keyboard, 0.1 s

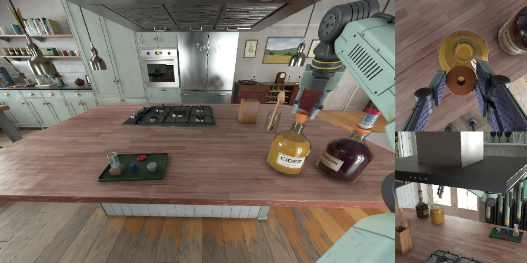R 377 153 447, 19 94 29, 83 0 -55, 38. Base. Head 21 28. Camera 443, 0 47 88, 100 0 0

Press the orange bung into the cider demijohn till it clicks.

> d5 w6 x9
